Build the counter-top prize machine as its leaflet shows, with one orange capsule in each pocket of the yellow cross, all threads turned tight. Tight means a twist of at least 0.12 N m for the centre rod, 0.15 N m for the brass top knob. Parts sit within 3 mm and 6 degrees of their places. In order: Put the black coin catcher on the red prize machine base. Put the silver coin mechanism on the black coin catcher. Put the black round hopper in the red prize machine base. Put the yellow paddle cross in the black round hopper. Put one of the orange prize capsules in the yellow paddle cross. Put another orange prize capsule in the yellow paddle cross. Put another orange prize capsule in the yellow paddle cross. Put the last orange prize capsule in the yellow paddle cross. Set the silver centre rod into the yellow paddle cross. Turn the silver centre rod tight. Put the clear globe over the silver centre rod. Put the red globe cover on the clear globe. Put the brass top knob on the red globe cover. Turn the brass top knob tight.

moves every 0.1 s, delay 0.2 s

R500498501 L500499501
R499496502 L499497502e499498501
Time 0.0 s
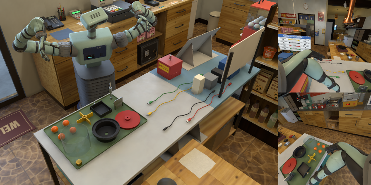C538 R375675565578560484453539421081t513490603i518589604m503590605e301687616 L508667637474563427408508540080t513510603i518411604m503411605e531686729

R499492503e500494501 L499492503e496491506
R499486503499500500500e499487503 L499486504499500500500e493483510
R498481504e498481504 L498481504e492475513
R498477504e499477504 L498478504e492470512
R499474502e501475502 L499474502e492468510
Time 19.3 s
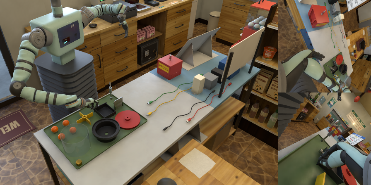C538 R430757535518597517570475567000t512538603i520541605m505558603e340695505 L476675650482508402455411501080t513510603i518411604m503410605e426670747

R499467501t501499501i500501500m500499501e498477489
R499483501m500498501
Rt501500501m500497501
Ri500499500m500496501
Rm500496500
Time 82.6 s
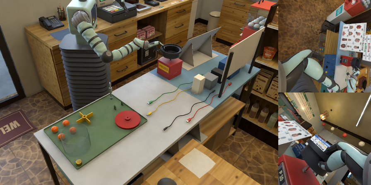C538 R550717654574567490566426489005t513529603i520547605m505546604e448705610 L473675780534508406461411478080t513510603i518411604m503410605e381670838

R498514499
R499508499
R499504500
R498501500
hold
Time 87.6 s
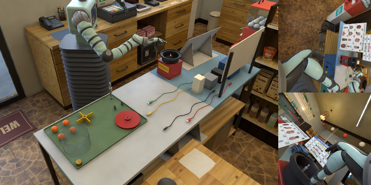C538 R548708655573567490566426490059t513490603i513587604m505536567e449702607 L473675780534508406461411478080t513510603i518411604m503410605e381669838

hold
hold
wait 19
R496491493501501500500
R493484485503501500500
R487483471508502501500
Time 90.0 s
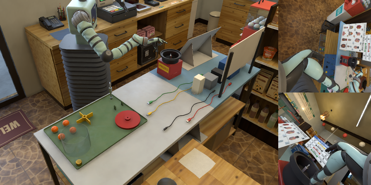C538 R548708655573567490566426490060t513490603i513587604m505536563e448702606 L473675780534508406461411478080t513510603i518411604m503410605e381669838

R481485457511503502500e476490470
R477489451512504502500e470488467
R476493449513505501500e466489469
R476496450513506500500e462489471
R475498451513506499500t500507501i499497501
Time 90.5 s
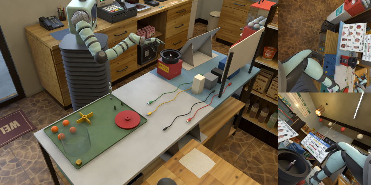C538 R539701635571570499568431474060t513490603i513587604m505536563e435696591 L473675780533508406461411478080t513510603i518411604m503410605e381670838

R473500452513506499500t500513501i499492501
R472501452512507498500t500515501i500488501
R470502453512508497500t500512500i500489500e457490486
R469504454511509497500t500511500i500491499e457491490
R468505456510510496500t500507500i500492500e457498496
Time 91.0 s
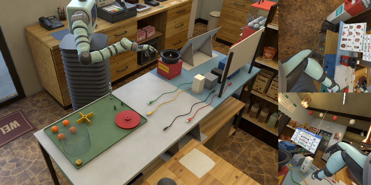C538 R525701609573568508562439450041t513503605i513576606m505536563e411690579 L473675780533508406461411478080t513510603i518411604m503410605e381670838

R467507457509511495500i500496500e457503501
R466509458507512495500i500498500
R465510460506514495500t500506499i500494499m500500498
R463512463504517496500t500499500i500499500m500500499
R462513465502518497500t500499500e468520520
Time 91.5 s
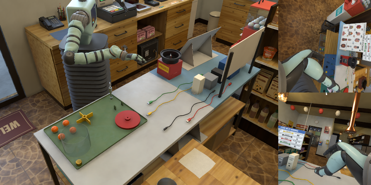C538 R507704585579561505546446430028t513512605i513568605m505536563e388692580 L473674780533508406461411478080t513510603i518411604m503410605e381670838

R464515469500519498500m500500501e473520521
R466516471499520499500e479521522
R467516473499520500500e483520521
R467516474499520502500e486517520
R466518473500519504500e488513518
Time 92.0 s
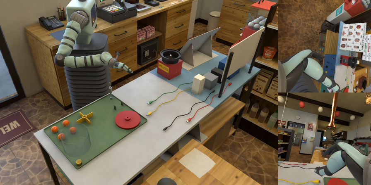C538 R487712567579558479518446418027t513512604i513567605m505536562e374702591 L473674780534508406461411478080t513510603i518411604m503410605e381670838

R464518472502518505500e488509515
R462519471505517505500e487506512
R460518470507516505500e486501510
R459517470508514505500e484496507
R458517471509512504500e482491505
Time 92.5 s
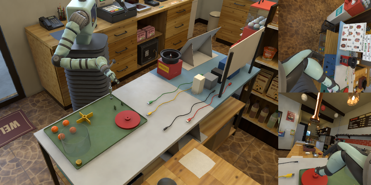C538 R467722551564565459494451413027t513512604i513567605m505536562e366705598 L473675780534508406461411478080t513510603i518411604m503410605e381670838

R457517472511510502500e480488503
R457515473512508501500e479483501
R456515474512507500500e479480500
R455515474513507500500e480477499
R455516475513506499500e482476498
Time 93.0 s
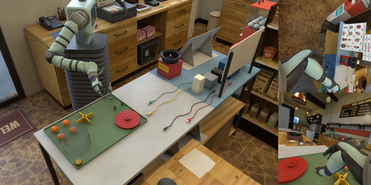C538 R444732535554575462480468407027t513512604i513567605m505536562e355697599 L473674780534508406461411478080t513510603i518411604m503410605e381670838

R456517477513504497500e484474497
R457518478513504497500
R460519481512503497500
R472517487508502497500
R485513493504501499500
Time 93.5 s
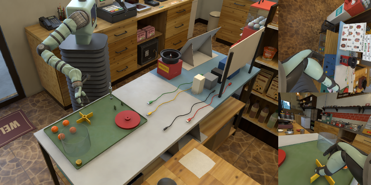C538 R419742522554581477470493405027t513512604i513567605m505536562e347683597 L472674780534508406461411478080t513510603i518411604m503410605e381670838

R494507497502501500500
R499502499
hold
hold
hold
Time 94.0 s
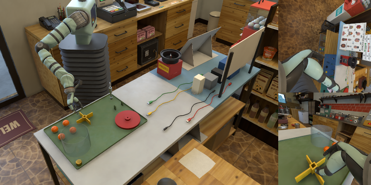C538 R413747519556581481469500405027t513512604i513567605m505536562e347683597 L472674780534508406461411478080t513510603i518411604m503410605e381670838

hold
R502499501
R503499502
hold
hold
R501499500
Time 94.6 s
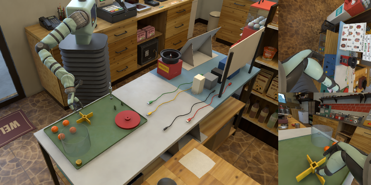C538 R413748520556581481469500405027t513512604i513567605m505536562e347683597 L472674780534508406461411478080t513510603i518411604m503410605e381669838

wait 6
R505503499
R509508497
R513514495
R515519494
R510519496e514513496
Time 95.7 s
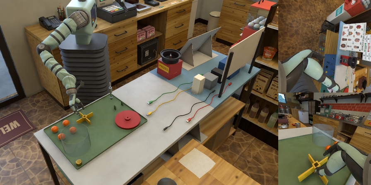C538 R417751518556581481469500405027t513512604i513567605m505536562e351687596 L472674780534508406461411478080t513510603i518411604m503410605e381669838

R504517499e509509498
R501512501e506509501
R501506501e503506502
R500502500e502502500
R500500500e501501500
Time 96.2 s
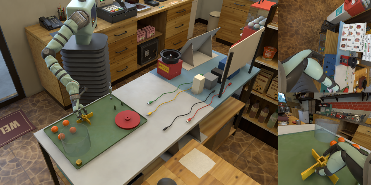C538 R419760517556581481469500405027t513512604i513567605m505536562e356693595 L472674780534508406461411478080t513510603i518411604m503410605e381669838

hold
R501498500501500500500t500503500i500497500
Rt500505500i500495500
Rt500505500i500495500
Rt500505500i500495500
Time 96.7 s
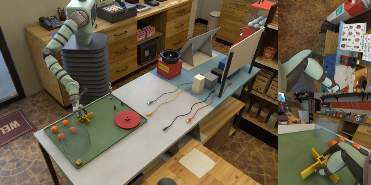C538 R419760517556581482469501405024t513514604i513564606m505536562e356692595 L472674780534508406461411478080t513510603i518411604m503410605e381669838

Rt500504500i500494500
Rt500504500i500494500
Rt500504500i500494500
Rt500504500i500494500
Rt500503499i500496499
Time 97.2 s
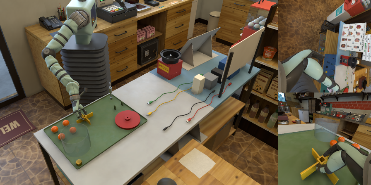C538 R419760517556581482469501405014t513520605i513557606m505536562e356692595 L472674780534508406461411478080t513510603i518411604m503410605e381669838

Rt500509498i501490497m500500498
Rt501515496i502485495m500500497
Rt501517496i502485495
Rt501518495i502484495m500500497
hold
Rm500500497
Rt501517495i503484495
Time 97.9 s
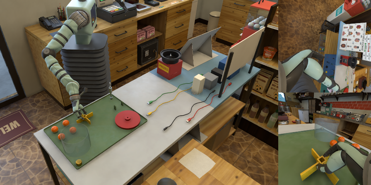C538 R419760517556581482469501405012t513521604i513555605m505536558e356692595 L472674780534508406461411478080t513510603i518411604m503410605e381669838

hold
Rm500500498
R501496500
R501491500
R501479500m500501498
R503468502
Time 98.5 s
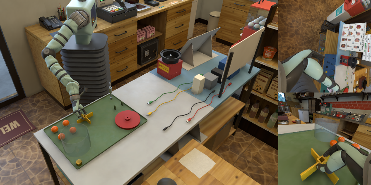C538 R419759517556581482469501405012t513522604i513555605m505537555e355691595 L472674780534508406461411478080t513510603i518411604m503410605e381669838

R515462508500499500500
R529461515500498500500
R539466520500497500500e504490491
R543473523500496500500e509495490
R545477524500495500500e514499489
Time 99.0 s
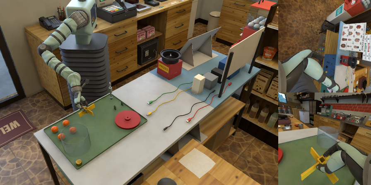C538 R427742522556581483470500405012t512522604i513555605m505538553e353683592 L472674780534508406461411478080t513510603i518411604m503410605e381669838

R545479525500495500500e517502489
R545481527500494500500e520502488
R545482528500494500500e522502487
R545482528500494500500e524502487
R544483529500493500500e527502487
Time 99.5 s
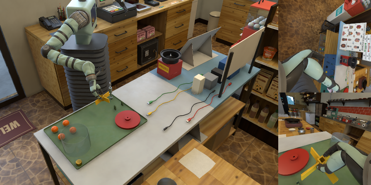C538 R452730536557581488479500402012t512522604i513555605m505538553e363684585 L473674780534508406461411478080t513510603i518411604m503410605e381669838

R544483530500492500500e529502488
R544484531501491500500e531500488
R543484531501491500500e532499489
R542485531500490500500t503516496e533500491
R542485532500489500500e534500492
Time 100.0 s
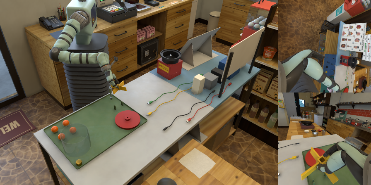C538 R476722553558581496493500400012t512522604i513555605m505538553e380685579 L473674780534508406461411478080t513510603i518411604m503410605e381669838

R542486533501489500500e536501494
R541487533501488499500e536500496
R542487533500487499500
R541488534500486500500
R540489535501486500500
